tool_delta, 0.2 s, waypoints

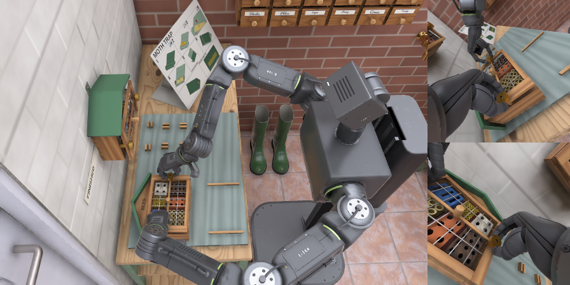R -145 1035 565, -3 100 0, -100 -3 1, 17, tips 7 24 104, 20 53 105, 6 54 105, -8 35 48, -18 34 43. L -148 1034 379, 0 100 4, 4 4 -100, 18, tips 12 -24 104, 20 -56 105, 4 -54 105, -8 -34 48, -18 -34 43. Base. Camera 1953, 1 83 56, 100 -1 0

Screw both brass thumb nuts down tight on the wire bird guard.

R499500500500499520484t510524491i498490497m499488495r500500500l500500500 L500499500500500500485t503484496i499508498m500507497r500500500l501501500 B500500500
